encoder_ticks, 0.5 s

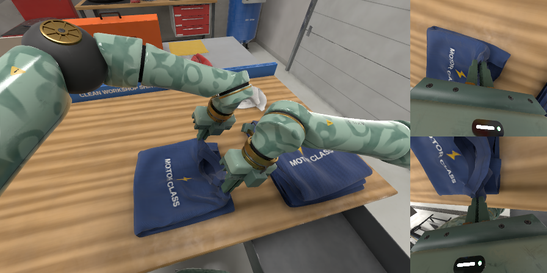R joints 82 37 -83 127 -119 88 44, 338 -45 938, -15 37 -92, 27 -88 -40, 3. L joints 111 -2 -117 78 -116 103 61, 509 31 936, 12 36 -93, 32 -90 -31, 7. Torso joints 302. Base. Head 3 49. Camera 159 4 1335, 66 3 -75, 5 -100 0
2979,2475,1108,3491,697,3049,2544,3,3308,2026,721,2937,726,3225,2747,7,302,0,0,2048,2080,2602

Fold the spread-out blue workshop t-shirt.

2794,2605,1145,3457,798,2846,2378,1,3190,1866,623,2673,642,3279,2654,8,302,0,0,2048,2080,2602
